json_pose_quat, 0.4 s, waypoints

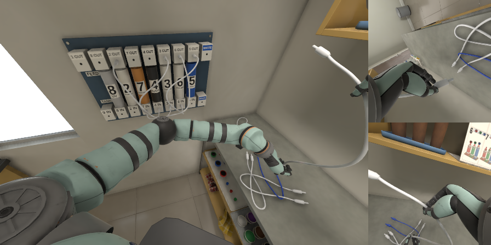R 429 -236 1379, 46 10 -88, 20 -98 0, 0, tips 10 34 104, 15 38 104, 6 38 53. L 442 -239 1070, 56 -70 -45, 83 47 30, 7, tips 13 -30 105, 18 -50 106, 3 -50 106. Base. Head 20 40. Camera 87 27 1502, 70 26 -66, 34 -94 -1
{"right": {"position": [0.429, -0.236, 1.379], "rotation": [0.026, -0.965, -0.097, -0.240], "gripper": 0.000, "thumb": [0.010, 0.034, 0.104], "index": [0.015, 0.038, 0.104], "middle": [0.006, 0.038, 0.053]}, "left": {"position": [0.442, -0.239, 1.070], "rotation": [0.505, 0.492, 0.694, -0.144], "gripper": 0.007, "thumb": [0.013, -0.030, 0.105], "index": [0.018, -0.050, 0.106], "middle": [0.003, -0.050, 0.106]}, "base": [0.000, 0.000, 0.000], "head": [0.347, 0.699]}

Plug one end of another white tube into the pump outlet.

{"right": {"rotation": [0.023, -0.966, -0.093, -0.242], "gripper": 0.001, "thumb": [0.016, 0.062, 0.091], "index": [0.020, 0.014, 0.089], "middle": [0.006, 0.038, 0.052]}, "left": {"gripper": 0.001, "thumb": [0.013, -0.032, 0.105], "index": [0.018, -0.049, 0.106], "middle": [0.003, -0.040, 0.106]}}
